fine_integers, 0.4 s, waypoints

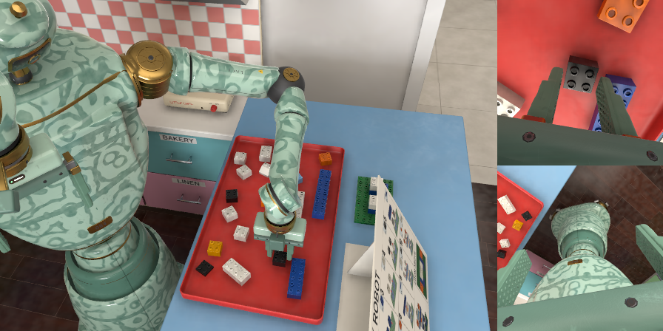R 404 -78 473, 0 0 -100, 0 -100 0, 110. L 438 313 41, -1 -1 -100, 76 65 -1, 36. Base. Camera 893 -48 964, -58 37 -73, 59 80 -6
40421,-7800,47323,31414,15,14,11000,43821,31276,4126,-13139,-28516,180,3632,0,0,0

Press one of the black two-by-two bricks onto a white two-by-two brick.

40412,-7796,47325,31414,14,13,11000,43804,31221,2516,-13158,-28527,171,3632,6,17,-3
